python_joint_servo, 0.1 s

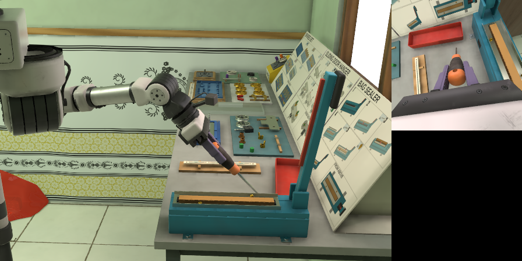R joints -98 74 89 136 113 63 -18, 668 113 941, 62 -23 -75, -34 -94 0, 32. Torso joints 660. Base. Camera 311 -921 1423, 25 90 -36, 96 -27 1
arm.servo_j([-1.711, 1.284, 1.555, 2.373, 1.971, 1.099, -0.320])
arm.gripper.move(0.032)
torso.move(0.660)
base.move(0.000, 0.000, 0.000)

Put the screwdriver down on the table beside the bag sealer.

arm.servo_j([-1.796, 1.245, 1.658, 2.394, 2.022, 1.065, -0.268])
arm.gripper.move(0.022)
